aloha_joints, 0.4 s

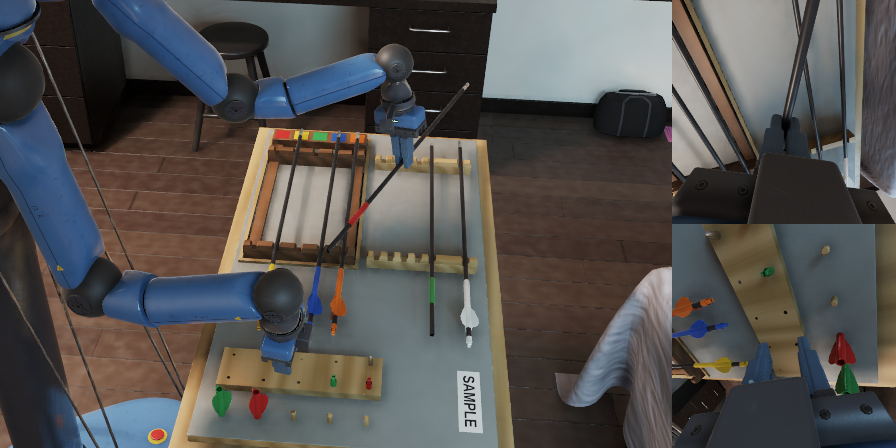R joints 11 7 101 21 -112 4, 464 -213 117, -1 35 -94, -14 -93 -34, 32. L joints 12 33 74 3 -99 55, 646 323 174, 15 -2 -99, 90 -41 14, 8. Torso joints 793. Base. Camera 626 -1285 1229, -6 79 -61, 100 9 1
[0.208, 0.581, 1.295, 0.052, -1.734, 0.956, 0.08, 0.191, 0.123, 1.766, 0.372, -1.949, 0.074, 0.34, 0.793, 0.000, 0.000, 0.000]

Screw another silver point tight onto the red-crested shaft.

[0.210, 0.582, 1.295, 0.056, -1.733, 1.210, 0.00, 0.150, 0.041, 1.873, 0.084, -1.936, -0.096, 0.34, 0.794, 0.000, 0.000, 0.000]
